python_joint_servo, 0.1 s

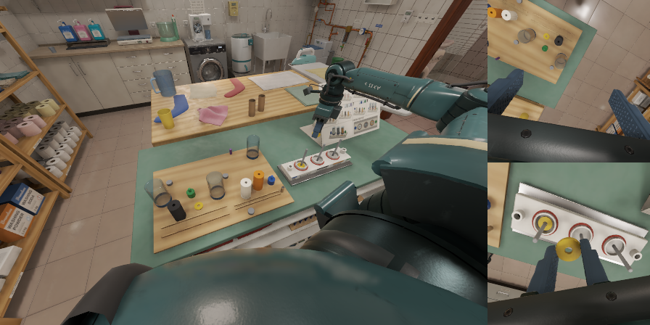R joints 102 89 -105 86 -89 87 -24, 372 -578 185, 0 1 -100, 34 -94 -1, 29. L joints 150 3 -120 56 151 -108 47, 416 27 569, 0 0 -100, 0 100 0, 110. Torso joints 492. Base. Head -34 46. Camera 96 -47 561, 57 -39 -72, -57 -82 0
right.servo_j([1.786, 1.559, -1.832, 1.495, -1.558, 1.524, -0.412])
right.gripper.move(0.029)
left.servo_j([2.611, 0.045, -2.091, 0.976, 2.640, -1.878, 0.814])
left.gripper.move(0.110)
torso.move(0.492)
base.move(0.000, 0.000, 0.000)
head.move(-0.601, 0.800)

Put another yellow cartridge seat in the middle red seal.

right.servo_j([1.787, 1.555, -1.831, 1.499, -1.560, 1.527, -0.406])
right.gripper.move(0.027)
left.servo_j([2.609, 0.052, -2.093, 0.980, 2.638, -1.875, 0.811])
base.move(-0.005, -0.014, -0.045)
head.move(-0.598, 0.797)
